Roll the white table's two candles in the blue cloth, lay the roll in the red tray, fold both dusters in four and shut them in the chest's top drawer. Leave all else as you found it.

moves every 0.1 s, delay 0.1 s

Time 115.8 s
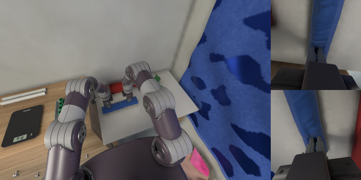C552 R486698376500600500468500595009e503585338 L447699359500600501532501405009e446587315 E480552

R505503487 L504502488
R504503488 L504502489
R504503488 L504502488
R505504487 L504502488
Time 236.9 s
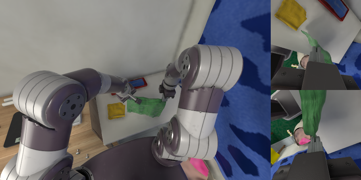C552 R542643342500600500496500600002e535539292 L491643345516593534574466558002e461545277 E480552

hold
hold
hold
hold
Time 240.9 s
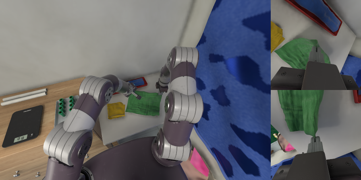C552 R546674377501600507496493600002e540563330 L494674380519584551572453551002e467576305 E480552

R501507515502500500500 L501506515503500500500
R501506515502500500500 L501506515503500499500
R501505514 L502505514504500499500
R501504513502501499500 L502505513
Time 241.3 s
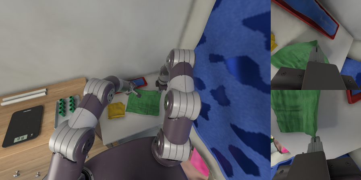C552 R547677384501600509496491600002e541568333 L495677387519581555572450549002e467582308 E480552

R500503508 L501502508502500500500
R499502502501500500500
hold
hold
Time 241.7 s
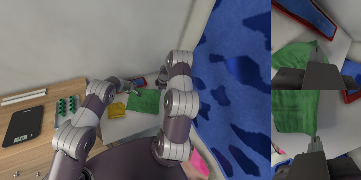C552 R547678387501599510497490599002e540569335 L495678390519581556572450548002e467584309 E480552

hold
R500500499
R497500496 L497501497499500501500
R493501491499501500500 L492502493495501503500
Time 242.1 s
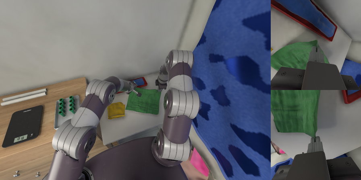C552 R547678387501599510497490599002e540569335 L495678390519581556572450548002e467584309 E480552

R490502487498502500500 L489503489492502504500
R490503485498503501500 L490503488492502505500
R492503485498503501500 L492504487493502504500
R493504483498502501500 L493506486493502503500
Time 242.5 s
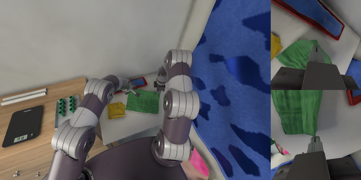C552 R543679381501600508500492600002e539567333 L491679385515588545576461551002e466582309 E480552

R494506482498501500500 L495507485494502503500
R495506481498502500500 L496508483494501503500
R497507480498502500500 L497509481494501502500
R498509478498502500500 L498510481494502502500
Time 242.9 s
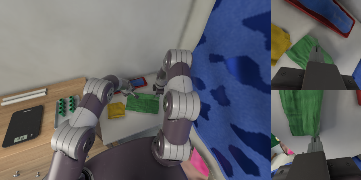C552 R541681374501600505503495600002e538567332 L489682379513592538579467553002e466581309 E480552

R497510479498502500500 L498511481494502502500
R497511479497501501500 L497511481494501502500
R497511480 L497511482494500502500
R497511480499501500500 L497512483494500503500
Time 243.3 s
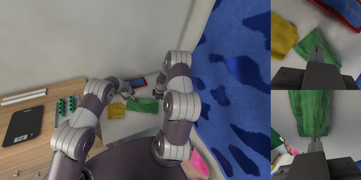C552 R540686365500600501504499600002e538567331 L488687371510595528581475554002e467582309 E480552

R496512481 L497513483494500503500
R496513482499500500500 L496512484494500502500
R497513484 L497513485494500501500
R497513485 L497513487495500502500
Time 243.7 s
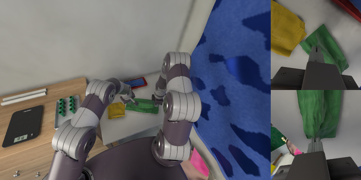C552 R539690358500600500505500600002e537569331 L487691365508597521581482556002e468583309 E480552

R498513487 L498513488495500502500
R498512489 L498512489495500501500
R498513489 L498512490496500501500
R498514490 L498513492496500502500
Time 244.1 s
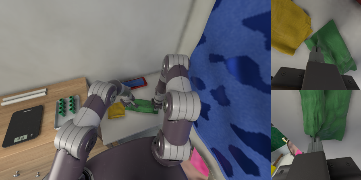C552 R538697353500600500505500600002e537573333 L486697360505599513581488557002e468587310 E480552

R498511493 L499510494
hold
hold
hold
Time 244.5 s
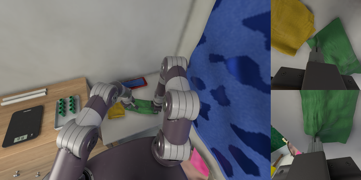C552 R538699351500600500505500600002e537575334 L486700359504599511582491557002e469589311 E480552

hold
R500501499 L499501499499500500500
R500504500 L500505500498500501500
R501507501 L501508502496500501500
R501509503 L501509503496500502500
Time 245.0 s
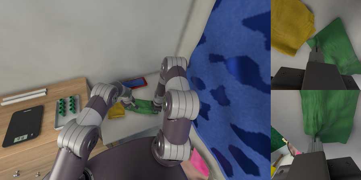C552 R538701352500600500505500600002e537576335 L486701359503600507582493557002e469592312 E480552

R501509503 L501509503496500502500
R501509502 L501510502496500501500
R500508502500500500510 L501509502496500501510
R500506499500500500506 L499506500498500501506
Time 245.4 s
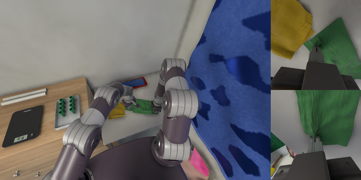C552 R539703353500600500505500600008e537579336 L487705361501600502582498558002e470597313 E480552

R500504497
R499500496500500500506 L497500498500500500505
R499501495500500500513 L497500497500500500513
R499501496 L497501497
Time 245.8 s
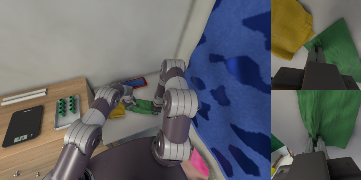C552 R538705352500600500505500600020e537580336 L486705360500600500582500557019e470599314 E480552

R499500496500500500507 L497501497500500500506
R499500496 L497501497
R499499496500500500504 L497499497500500500504
R499492497 L498492498
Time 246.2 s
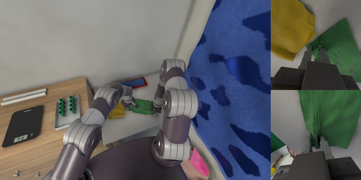C552 R538705351500600500505500600031e537580336 L485706359500600500582500557029e469599314 E480552

R499484498501500500503 L499484499501500500505
R500480499 L499480498
R500482499 L499481498
R499489499 L500488499
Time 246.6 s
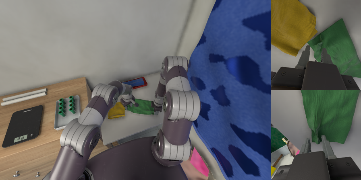C552 R538697351500600501505499600034e537573333 L485698359500600501582499557034e469591312 E480552

hold
hold
hold
R498498504500494500500 L500499497502503499500
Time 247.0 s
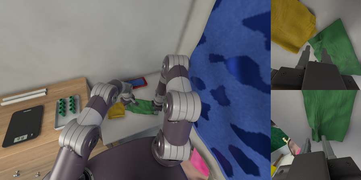C552 R538696351500600500505500600034e537572332 L485697359500600501582499557034e469591312 E480552

R496495509500489500500 L502498496505506499500
R495494512499486500500 L503498495506507499500
R494495512500485501500 L504497496506508498500
R494496512500485501500 L505498496507508498500
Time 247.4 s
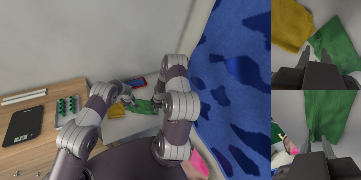C552 R536694356499600500485500599034e535571332 L486696358503600508587494549034e469586310 E480552

R494496512500485501500 L506498496507508499500
R494497512500484501500 L506498496507508499500
R494497513500483501500 L507498497508509498500
R493498513500482501500 L508499496508509498500
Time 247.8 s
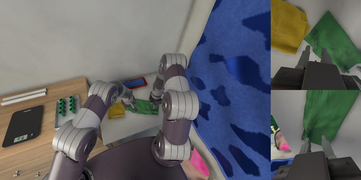C552 R534692361498600499462500593034e534572334 L489695357507598519592487536034e470583307 E480552

R493498513500481501503 L509499496508509498503
R493499513500481501500 L510499497508509498500
R493500513500481501500 L510499497508509499500
R492500513500481501500 L510500497509509501500
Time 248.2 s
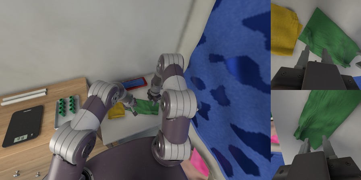C552 R531692367498600498440500580037e533573335 L493694356512595528595482524037e471581306 E480552

R491501512499481501500 L511500497508509502500
R489502509499481501500 L512501497508509503500
R487503508499481501500 L512501497508508505500
R486505507499482501500 L512502498508507505500
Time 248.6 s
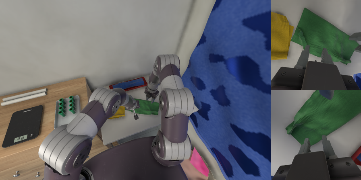C552 R527692372497600495420501560037e530576337 L498694356513592537598483508037e473584299 E480552

R485506506499483501500 L512503498508507505500
R484507506499483501500 L513504499508507505500
R484507505499484501500 L513504499508506505500
R485507504499485501500 L513504500507506505500
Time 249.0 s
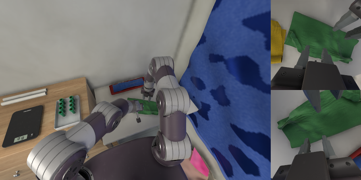C552 R520695375498600492406501535037e525581340 L504695356509587548600492496037e474594288 E480552

R485507503499486501500 L513503500506506504500
R484508503499486501500 L514503500506506504500
R486508502499487501500 L513504500506506504500
R491505501
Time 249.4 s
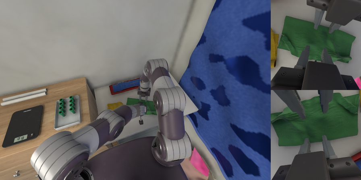C552 R514698377499599490401500515037e521585342 L510696356508583555599499486037e476600284 E480552

R496502500500498500500 L502501499502501500500
hold
hold
R500505498 L500507500
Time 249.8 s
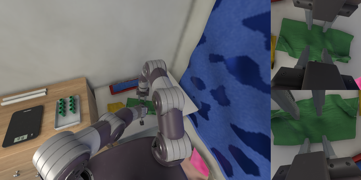C552 R513698377499599489401500513037e520586342 L511696357509582556599499485037e476601283 E480552

R500510498 L500513501
R500512498 L499515502
R500511499 L500513502
R500509499 L500510501
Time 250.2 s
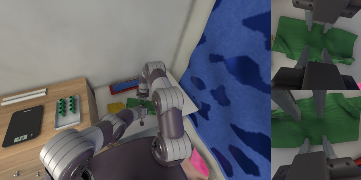C552 R513702377499599489401500513037e520588343 L511701357509583556599499485037e477605284 E480552

R499507499 L500507499
R499506499501500500497 L499506498
R500505499 L499506499
R500503499
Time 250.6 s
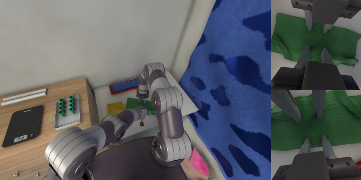C552 R513705377499599490401500513034e520591344 L511704358509582556599499485037e477609285 E480552

L499502499500500500497
hold
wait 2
R500502499499500500503
hold
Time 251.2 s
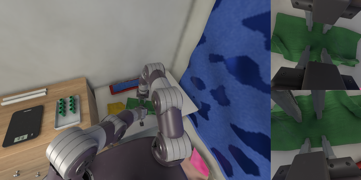C552 R513705377499600490401500513034e520592344 L511704358509582556599499485034e477609285 E480552

hold
R499502498500500500497
R500502498500500500494 L500502499500500500497
R500503499 L500503499
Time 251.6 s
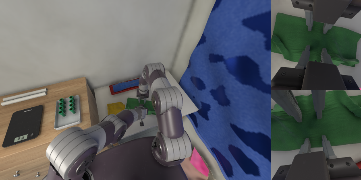C552 R513705377498599490401500513034e520592344 L511704358509582556599499485034e477609285 E480552

hold
hold
R500503499500500500495 L499503499499500500495
hold
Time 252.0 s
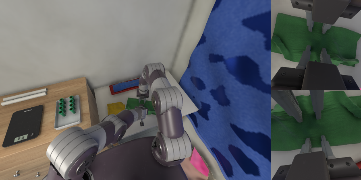C552 R513705377498599490401500513026e521592345 L511704358509582556599500485027e477609286 E480552

hold
hold
R500503498500500499495 L499503499500500500495
hold
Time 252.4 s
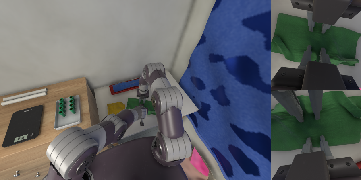C552 R513705377498599490401500512026e521592344 L511704358509583556599500485027e477609286 E480552

hold
R500503499499500500496 L500503498500500500496
hold
R500503498500500500500
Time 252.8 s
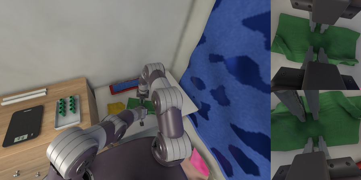C552 R513705377499599490401500512018e520592344 L511704358509582556599500485018e477609285 E480552

R500503498500500500496 L499503499499500500494
hold
R500503499500500500497
hold
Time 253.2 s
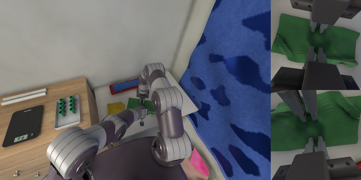C552 R513705377499599490401500512012e520591344 L511704358509583556599500485012e477609286 E480552

hold
R500503499499500500497 L499503498500500500497
hold
hold
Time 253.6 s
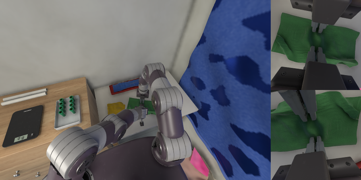C552 R513705377498599490401500512008e521592344 L511704358509582556599500485009e477609286 E480552

L499503498500500500497
R500503498500501499497
L499503499500500500504
R500503498500500500505
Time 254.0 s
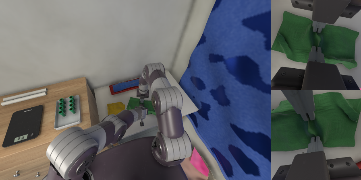C552 R513705377499599490401500512002e520592344 L511704358509582556599500485003e477609285 E480552

hold
hold
R499503499500500500495 L499503499499500500495
hold
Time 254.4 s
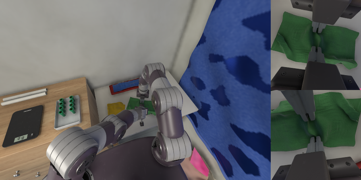C552 R513705377498599490401500512005e520591344 L511704358509582556599500485004e477609285 E480552

hold
hold
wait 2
R500497498 L499497498
R500491498 L499491498
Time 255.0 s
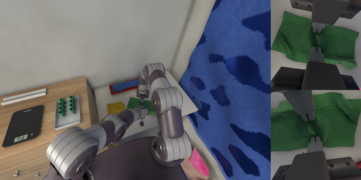C552 R513705377498599490401500512002e520591344 L511704358509583556599499485002e477608286 E480552

R500487499 L499486499
R499485499 L499485498
R499486499 L499486499
R500486499 L499486499
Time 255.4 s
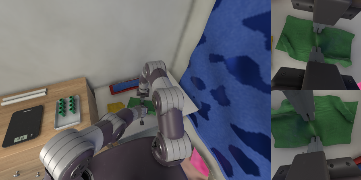C552 R513699377498600490401500512002e521586342 L511698358509583556599499485002e477603285 E480552

R500486499 L499486499
R499487499 L500487499
R499493498 L500492499
R500498499
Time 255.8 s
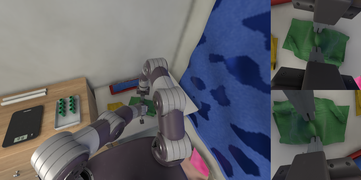C552 R513694377498599490401500512002e521582341 L511692358509583556599499485002e476598284 E480552

hold
hold
hold
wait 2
R499505499499500500500 L499505499
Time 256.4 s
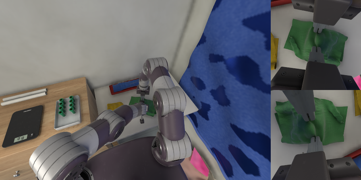C552 R513694377498599490401500512002e521582341 L511692358509583555599499485002e476598284 E480552

R499509499498500500500 L499509499
R499511499498500500500 L500511499
R500511499498500500500 L500511499
R500511499498500500500 L500511498
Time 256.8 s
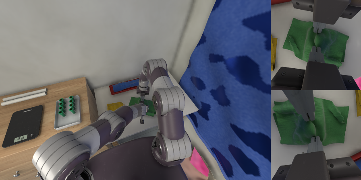C552 R513697377498599487401500512002e521586343 L511696358509583555599500485002e477602284 E480552

R500511499498500500500 L499511498
R499511499498500500500 L499511499
R499510499498500501500 L499510499500500500518
R499507499 L500506501
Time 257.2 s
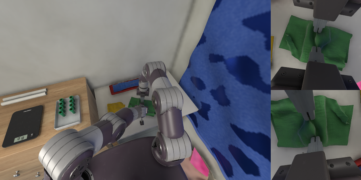C552 R513702377498599483401500512002e521591345 L511700358509583555599500485002e477605285 E480552

L500503502501500500524
L500500503
L500500503500500500511
L500500502
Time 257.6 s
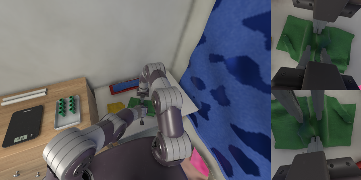C552 R513703377498598483401500512002e521592345 L511701359509582556599500485042e477606286 E480552

L499500502500500500512
L499500502
L500500502
hold
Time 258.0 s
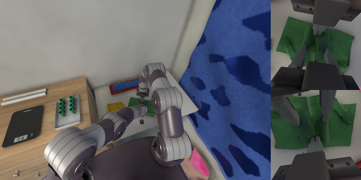C552 R513703377498598483401500512002e521592345 L511701360508583556599500485054e477606287 E480552

hold
hold
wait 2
L499503499
L499506499
